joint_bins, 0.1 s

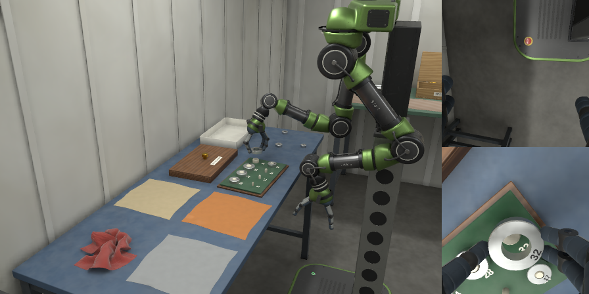R joints -16 -2 115 21 -82 146, 462 -77 942, -2 -4 -100, -61 -79 4, 52, tips 0 -35 145, 12 34 146, -12 34 146. L joints 0 -49 123 0 -103 -6, 117 212 804, 19 -6 -98, -98 7 -20, 126, tips 0 75 145, 12 -74 147, -12 -74 147. Torso joints 698. Base. Camera -122 1648 1690, 38 -85 -38, -91 -40 -1

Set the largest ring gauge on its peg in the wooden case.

127 127 124 128 133 127 75 128 128 128 128 128 128 128 128 128 128 128 128 128 128 128 255 128 128 128 128 128 128 128 128 128 128 128 128 128
